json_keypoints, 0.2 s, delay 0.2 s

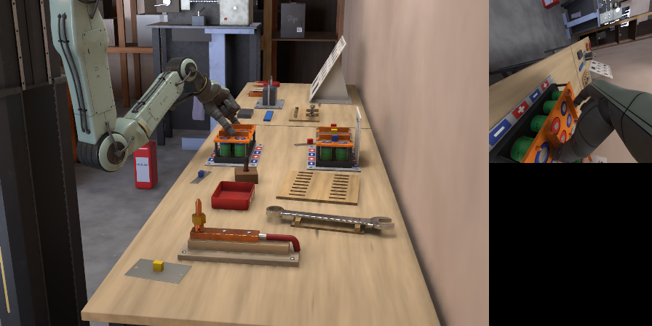R 248 484 92, 61 17 -77, -27 96 0, 64, tips 19 -1 148, 20 110 150, 8 54 76, -13 52 68. Base. Camera 916 -1054 513, -36 88 -31, 92 38 0
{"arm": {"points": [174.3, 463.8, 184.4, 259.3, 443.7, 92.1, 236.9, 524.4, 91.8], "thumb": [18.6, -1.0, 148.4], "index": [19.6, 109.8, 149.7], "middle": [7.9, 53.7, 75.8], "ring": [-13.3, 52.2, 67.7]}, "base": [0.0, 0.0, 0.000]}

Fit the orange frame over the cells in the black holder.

{"arm": {"points": [174.3, 464.0, 184.1, 260.7, 438.9, 92.0, 235.6, 528.8, 91.3], "thumb": [18.3, -8.1, 148.2], "index": [19.4, 118.4, 149.4], "middle": [7.9, 53.2, 79.3], "ring": [-13.3, 51.2, 70.7]}, "base": [0.1, 0.0, -0.001]}
